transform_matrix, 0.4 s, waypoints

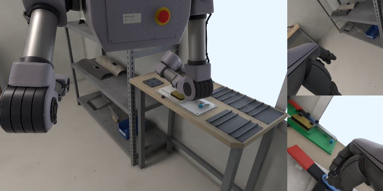R 317 -400 70, 4 -15 -99, 26 -95 15, 10, tips 14 33 124, 21 57 125, 5 57 125, -12 43 56, -28 40 51. L 180 300 116, 0 0 -100, -100 0 0, 96, tips 15 12 123, 26 -105 124, 5 -106 125, -16 -106 122, -40 -102 103. Base. Camera -663 224 628, 81 -31 -49, -36 -93 0
right matrix: 0.965 0.259 0.036 0.317 0.261 -0.954 -0.149 -0.400 -0.005 0.153 -0.988 0.070; gripper: 0.010; thumb: 0.014 0.033 0.124; index: 0.021 0.057 0.125; middle: 0.005 0.057 0.125; ring: -0.012 0.043 0.056; little: -0.028 0.040 0.051
left matrix: 0.001 -1.000 -0.002 0.180 -1.000 -0.001 0.001 0.300 -0.001 0.002 -1.000 0.116; gripper: 0.096; thumb: 0.015 0.012 0.123; index: 0.026 -0.105 0.124; middle: 0.005 -0.106 0.125; ring: -0.016 -0.106 0.122; little: -0.040 -0.102 0.103
base: 0.000 0.000 0.000

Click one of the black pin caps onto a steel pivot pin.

right matrix: 0.965 0.259 0.035 0.315 0.261 -0.955 -0.142 -0.400 -0.004 0.146 -0.989 0.063; gripper: 0.000; thumb: 0.017 0.052 0.118; index: 0.020 0.046 0.121; middle: 0.005 0.048 0.121; ring: -0.012 0.042 0.056
left matrix: -0.006 -1.000 0.006 0.180 -1.000 0.006 0.000 0.300 0.000 -0.006 -1.000 0.116
